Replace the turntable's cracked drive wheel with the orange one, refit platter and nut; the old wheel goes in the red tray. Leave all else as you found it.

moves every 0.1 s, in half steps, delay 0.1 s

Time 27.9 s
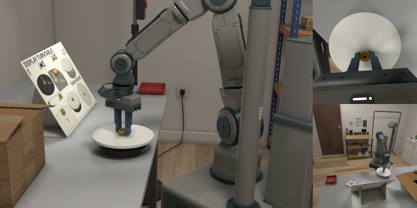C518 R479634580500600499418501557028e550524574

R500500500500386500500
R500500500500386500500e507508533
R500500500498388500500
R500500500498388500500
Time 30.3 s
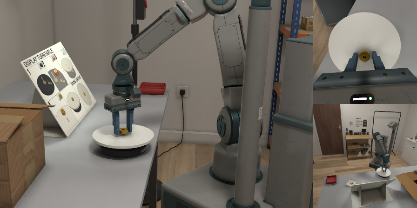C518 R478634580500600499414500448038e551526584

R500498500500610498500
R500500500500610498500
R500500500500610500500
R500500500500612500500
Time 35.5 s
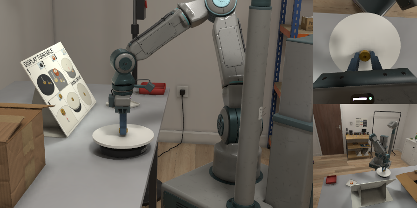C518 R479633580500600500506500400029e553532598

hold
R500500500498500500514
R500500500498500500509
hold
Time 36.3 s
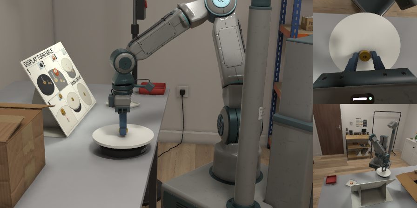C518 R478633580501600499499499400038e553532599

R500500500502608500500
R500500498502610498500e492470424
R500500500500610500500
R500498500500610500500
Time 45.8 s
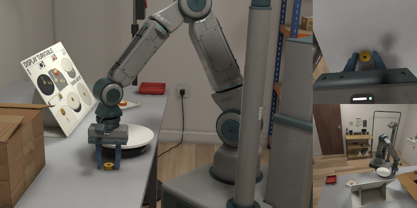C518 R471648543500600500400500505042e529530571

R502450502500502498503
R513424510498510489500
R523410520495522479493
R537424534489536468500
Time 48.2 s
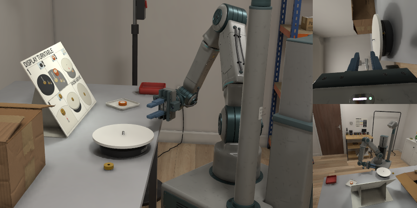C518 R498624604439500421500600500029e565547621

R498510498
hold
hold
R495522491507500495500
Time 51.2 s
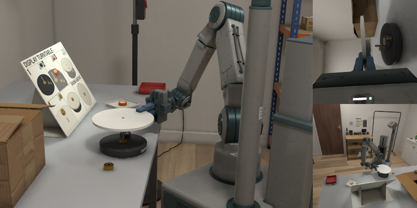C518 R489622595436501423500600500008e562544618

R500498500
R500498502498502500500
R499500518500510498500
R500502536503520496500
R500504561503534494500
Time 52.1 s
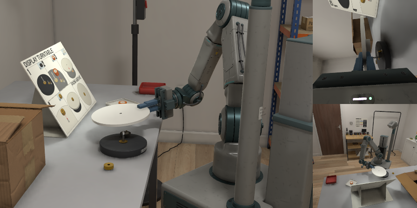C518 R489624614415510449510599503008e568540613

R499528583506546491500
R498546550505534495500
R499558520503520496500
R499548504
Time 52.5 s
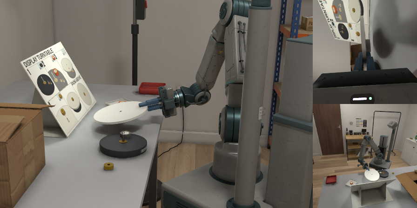C518 R489629631404519478518598503008e570540613

R500528498
R500512498
hold
hold
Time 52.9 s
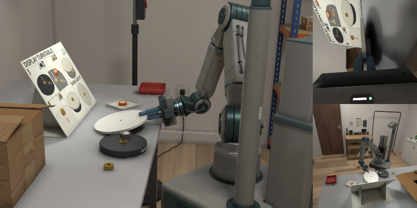C518 R489638633404521483520598503008e569545619

R500498500502500502500
hold
hold
R502496500500500502515
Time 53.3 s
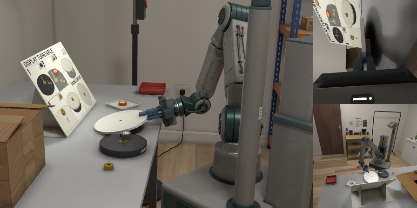C518 R489638633404520483520598504008e570545619

R504494501499500504538
R504494501499500506500
R502496500499500506525
R504496501499500506500
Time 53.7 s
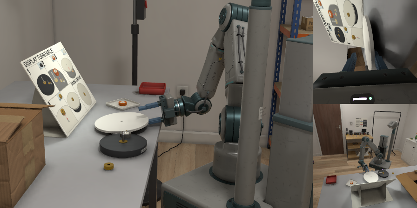C518 R490637633403518483518598503046e570545619

R504496501
R502498500500500502500
hold
hold
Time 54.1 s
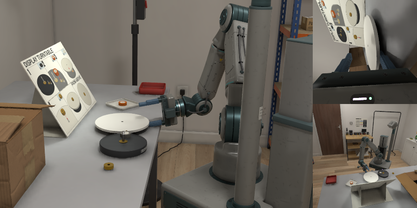C518 R490636633403515483515599503071e571546620

hold
R514500502
R529498507
R549494510
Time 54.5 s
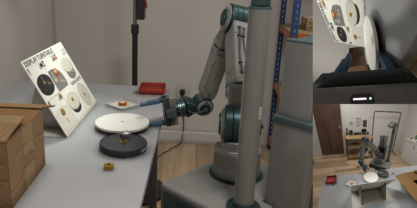C518 R491637633403515483515599503071e572546620

R557486509500500500503
R550454506508494501500
R529424498520488501491
R503426484538476502500
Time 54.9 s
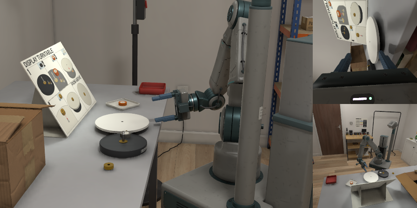C518 R503629635403516481514599508074e576542615

R481446469552464502489
R463470454558458503500
R451486440560458505494
R446496435558456505500
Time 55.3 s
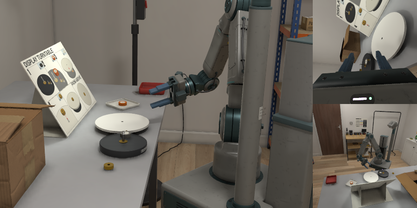C518 R498619627410525464505588548052e572533602

R446500435558456503500
R450500435558454503500
R453500436556454503500
R459502439556454503500
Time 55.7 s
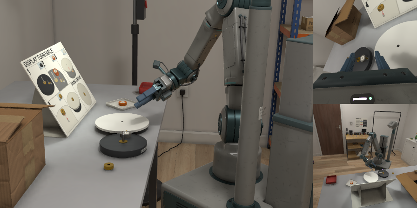C518 R486619612424542450481558579052e565529595

R465502440557454501503
R473502441557454499500
R481504442555454497494
R491512444553456496500
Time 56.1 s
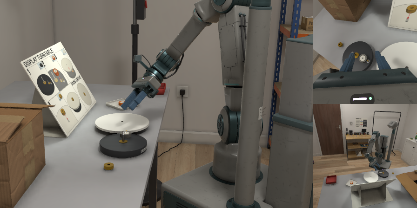C518 R479620601440562449455527585055e559525583

R498524449549462496500
R502536464531478497500
R503540482512490500500
R503526496
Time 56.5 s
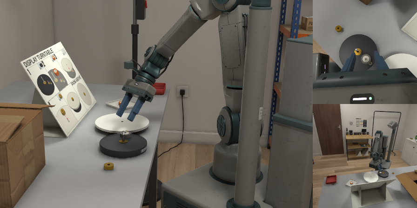C518 R478626590455580459433500574050e558522572

R500508498
hold
hold
R500524502500500498500
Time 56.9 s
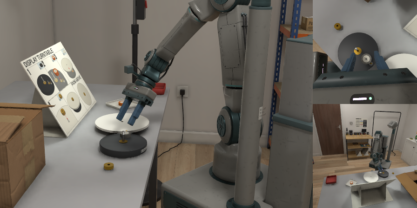C518 R478628589456580459432500573050e557523574

R499546504
R497550504
R500540502
R500522500
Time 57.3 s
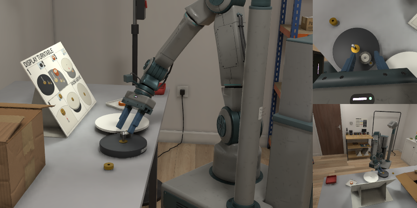C518 R478637590456580459432501573050e555525581

hold
hold
R500500500500502500460
R500500500500502500460
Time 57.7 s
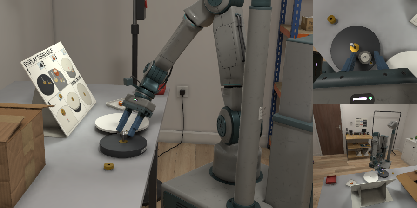C518 R478639590456580459432500573050e554526584

R500500500500500500462
hold
hold
hold
R500484500
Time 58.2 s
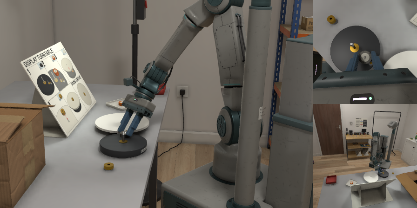C518 R478639590456580459432500574034e554526584

R500464500
R500446500
R502438502
R502446511500500500500
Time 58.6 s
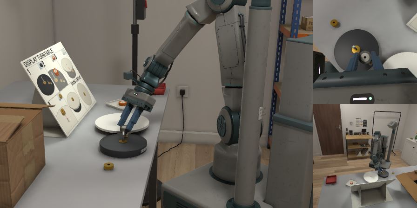C518 R478632590456580459432500574034e556524578

R501462516500502500500
R500482512
R499494504
hold
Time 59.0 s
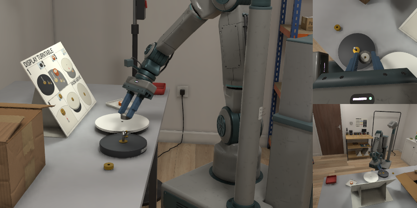C518 R478623592456580460433500574034e558522571

hold
R504498523500504500500
R508494552500508498500
R511494587498516498500
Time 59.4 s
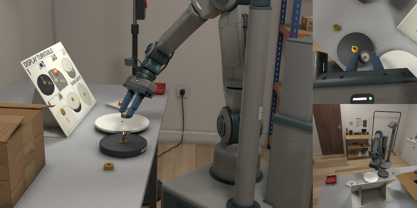C518 R479623596455580461435500576034e558522572

R513498611496528497500
R517500624496538497500
R518500628497546495500
R518500630495550495500
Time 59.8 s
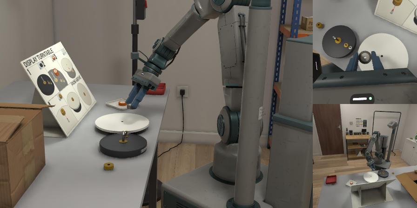C518 R482622620449580470453504588034e558524581

R517500632495552495500
R520500631495552495500
R520500629497550495500
R520500631497550495500
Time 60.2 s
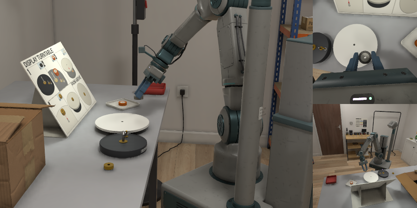C518 R487622649444582487491510599034e559528591

R520500631497550495500
R520500629499548496500
R520500631501546496500
R520500631503546496500
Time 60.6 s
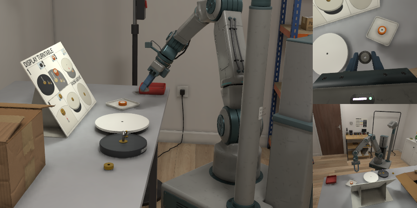C518 R492622678445583505527512595034e557533602

R522502631503546496500
R522500631505544497500
R522500631507544497500
R522500631510542500500
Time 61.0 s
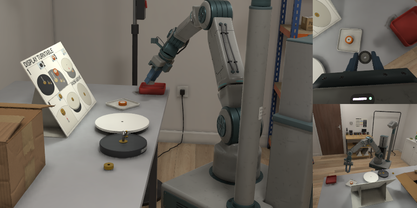C518 R497623707453585524558509581034e552541613

R522500631512540500500
R522502631512536500500
R518502628512530500500
R517508620512524500500
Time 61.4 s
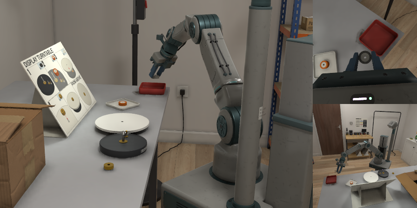C518 R502623732462583540577504564034e546554625

R515516608510516500500
R509530572506510501500
R504542537504504501500
R500526512
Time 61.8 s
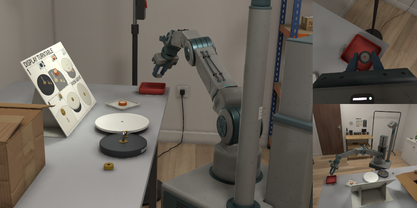C518 R506629755468580550585501553034e543576638

hold
R498500500
hold
hold
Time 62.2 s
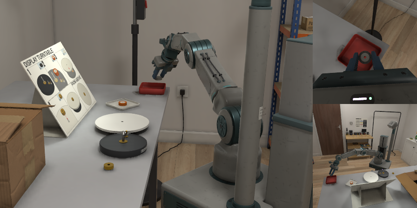C518 R506631755468580551585500553034e543579639

R481514505
R464532512
R461556514
R472564510
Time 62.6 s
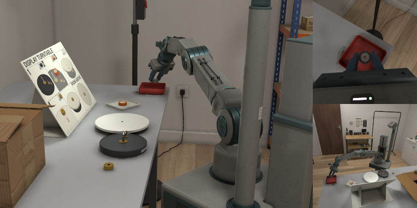C518 R502634757468580551585500553034e541585641

R485554506
R494538501
R500518500
hold
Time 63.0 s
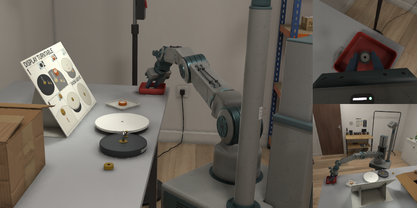C518 R498645758468580551585500553034e540593643

hold
R500510500500500500516
hold
R500506500
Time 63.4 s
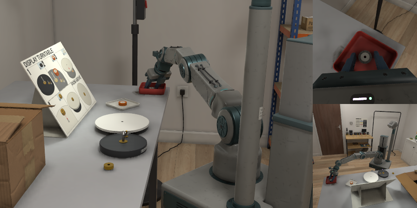C518 R498646758468579551585500553050e540593643

hold
hold
R500502500498500498500
hold
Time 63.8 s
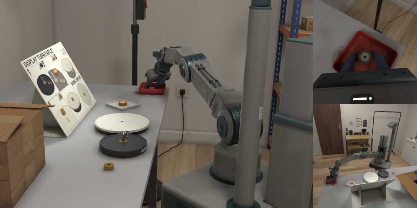C518 R498646758468579551585500553050e540593643

hold
hold
R500482498
R501456496500500500500
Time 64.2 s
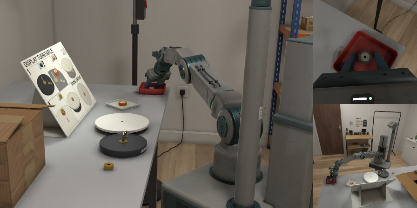C518 R498646758468580551585500553050e540594643

R498426488
R494414477502500500500
R489432458504498503500
R485458443506496503500
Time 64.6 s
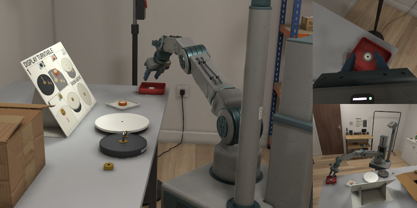C518 R497631755468579552585500553050e539584640

R480474432506496503500
R473484415505496505500
R467492400505496505505
R460498392507494505500
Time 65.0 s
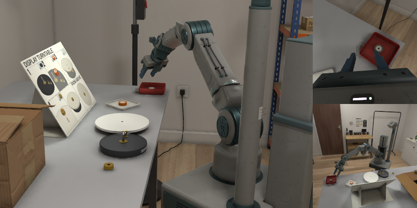C518 R492626738463575555583500556050e539560627

R454506393505492505500
R448510396502490502497
R439512401500488500500
R444520406496488497500
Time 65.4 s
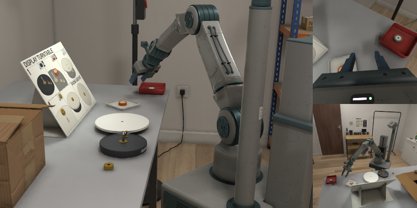C518 R483626718458572556580500560052e541545614

R459530414493492495500
R475538441493496495500
R488540472496498497500
R499530494
